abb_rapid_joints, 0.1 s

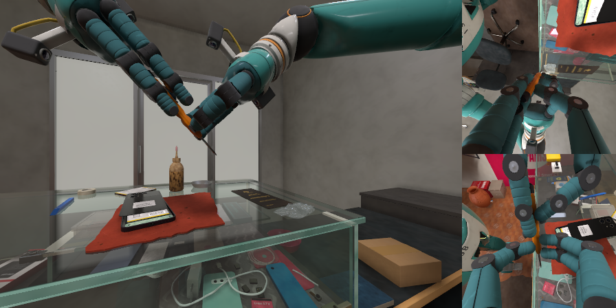R joints 106 78 -81 117 136 -49 51, 391 -61 142, 2 71 -70, 100 -2 1, 5, tips 0 -14 129, 12 8 129, -12 9 130. L joints 113 58 -80 100 -38 58 55, 397 -37 181, -14 -68 -72, 99 -10 -11, 0, tips 0 0 139, 12 -19 157, -12 -13 156. Torso joints 484. Base. Head -22 0. Camera 191 -34 113, 92 -38 0, -38 -92 0
T_ROB_R: MoveAbsJ [106.1,77.9,-81.0,116.9,135.9,-49.1,51.4], vmax, fine, tool0;
T_ROB_R: g_MoveTo 5.2;
T_ROB_R: Set_thumb [0.0,-13.6,129.2];
T_ROB_R: Set_index [11.5,8.2,129.5];
T_ROB_R: Set_middle [-11.5,9.2,129.9];
T_ROB_L: MoveAbsJ [113.0,58.1,-79.7,100.0,-38.4,57.5,55.0], vmax, fine, tool0;
T_ROB_L: g_MoveTo 0.0;
T_ROB_L: Set_thumb [0.0,-0.2,138.7];
T_ROB_L: Set_index [11.5,-18.7,156.9];
T_ROB_L: Set_middle [-11.5,-12.7,156.2];
Set_torso [483.5];
Set_base [0.0,0.0,0.0];
Set_head [-22.4,0.0];

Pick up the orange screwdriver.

T_ROB_R: MoveAbsJ [106.1,77.9,-81.0,116.8,136.0,-49.2,51.4], vmax, fine, tool0;
T_ROB_R: g_MoveTo 0.0;
T_ROB_R: Set_thumb [0.0,-7.6,125.0];
T_ROB_R: Set_index [11.5,4.8,127.7];
T_ROB_R: Set_middle [-11.5,4.6,127.5];
T_ROB_L: MoveAbsJ [113.0,58.1,-79.7,100.1,-38.3,57.7,55.0], vmax, fine, tool0;
T_ROB_L: Set_thumb [0.0,-16.1,128.3];
T_ROB_L: Set_index [11.5,-15.4,156.3];
T_ROB_L: Set_middle [-11.5,-12.3,156.1];
Set_base [0.1,-0.2,0.0];
